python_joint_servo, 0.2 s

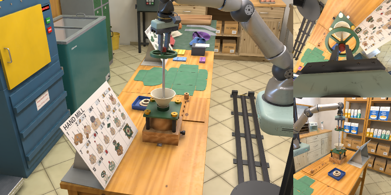R joints -14 35 24 48 -19 98 -104, 595 236 446, 6 -6 -100, 70 71 0, 21. Torso joints 575. Base. Camera 382 1473 851, 20 -87 -46, -98 -22 -2
arm.servo_j([-0.239, 0.615, 0.418, 0.837, -0.324, 1.702, -1.823])
arm.gripper.move(0.021)
torso.move(0.575)
base.move(0.000, 0.000, 0.000)

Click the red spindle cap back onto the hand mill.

arm.servo_j([-0.227, 0.607, 0.418, 0.885, -0.321, 1.663, -1.820])
arm.gripper.move(0.011)
